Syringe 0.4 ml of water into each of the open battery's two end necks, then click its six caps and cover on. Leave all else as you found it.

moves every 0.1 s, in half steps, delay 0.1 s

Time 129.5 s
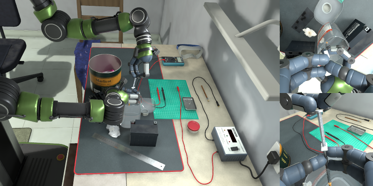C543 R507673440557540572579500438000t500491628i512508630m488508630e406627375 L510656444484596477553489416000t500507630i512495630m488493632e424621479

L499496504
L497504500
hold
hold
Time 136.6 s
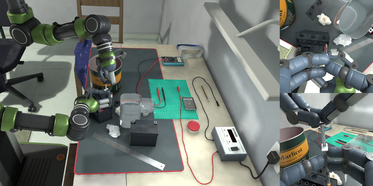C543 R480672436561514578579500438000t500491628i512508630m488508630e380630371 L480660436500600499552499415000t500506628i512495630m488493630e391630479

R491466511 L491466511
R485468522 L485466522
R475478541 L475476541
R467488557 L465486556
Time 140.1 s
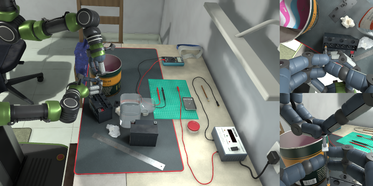C543 R467673456561514578579500438000t500491628i512508630m488508630e375630368 L468664456500600499552499415000t500506628i512495630m488493630e374630483

hold
hold
hold
L497500503
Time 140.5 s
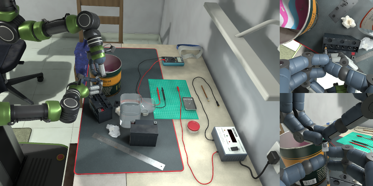C543 R468673456561514578579500438000t500491628i512508630m488508630e375630368 L468666456500600499552499415000t500506628i512495630m488493630e374630483

Li500501500
L497498503t500499500m500501500
Lt500501500i500499500m500499500
Lt500502500i500497500m500498500
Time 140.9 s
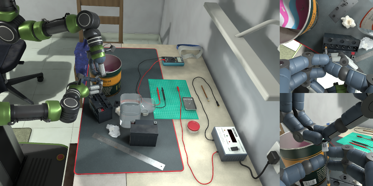C543 R468673456561514578579500438000t500491628i512508630m488508630e375630368 L468666456500600499552499415000t500506628i512495630m488493630e374630483

Lt500504500i500496500m500496500
Lt500505500i500495500m500495500
Lt500510501i500492500m500492500
Lt500510502i500493501m500495501
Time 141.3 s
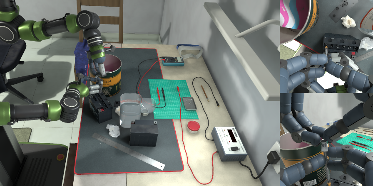C543 R468672456561514578579500438000t500491628i512508630m488508630e375630368 L468666456500600499552499415001t500509627i512492630m488490630e374630483

Lt500507502
Lt500502501i500497501
R497500503
R497492503 L499492501t500499500
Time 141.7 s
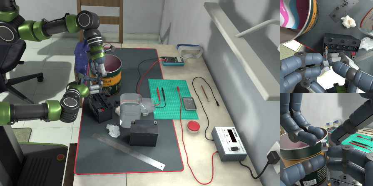C543 R468672456561514578579500438000t500491628i512508630m488508630e375630368 L468666456500600499552499415015t500518629i512485630m488485631e374630483

R499484501 L499482501
R499476501 L499464501
R497476500 L499450501
R499480501 L500444503
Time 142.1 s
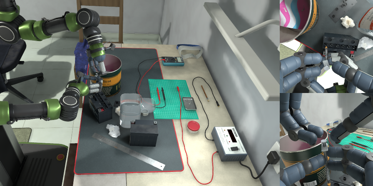C543 R468670456561514578579500438000t500491628i512508630m488508630e375630368 L468663456500600499552499415015t500517629i512485631m488485631e375630483

R497486500 L503448503
R500480497 L517466506500506500500t500499500
R502470490499500501500 L535488510501514501500
R505472479494504511500 L565512518504526501500
